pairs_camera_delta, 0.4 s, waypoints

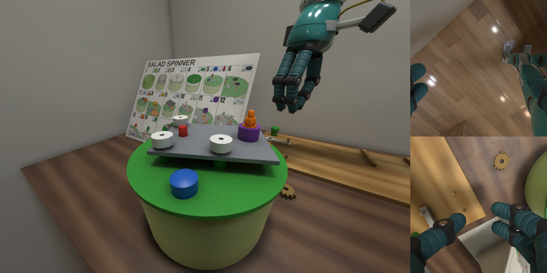R 178 -68 274, -2 92 40, -85 20 -49, 27, tips 0 -22 146, 12 21 147, -12 22 147. L -437 -38 -130, -1 91 42, 95 -12 28, 112, tips 0 65 146, 12 -64 147, -12 -64 147. Base. Head -18 24. Camera 215, 0 -91 -41

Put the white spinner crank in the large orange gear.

R: position x=+64 y=+33 z=+148 rotation rx=+0.9 ry=-15.5 rz=-7.7 grip=+1 thumb thumb_x=+0 thumb_y=+0 thumb_z=+0 index index_x=+0 index_y=+0 index_z=+0 middle middle_x=+0 middle_y=+0 middle_z=+0 | L: position x=+0 y=+0 z=+0 rotation rx=-0.1 ry=+0.0 rz=+0.0 thumb thumb_x=+0 thumb_y=+1 thumb_z=+0 index index_x=+0 index_y=+0 index_z=+0 middle middle_x=+0 middle_y=+0 middle_z=+0 | base forward=+0 left=+0 turn_left=+0.0
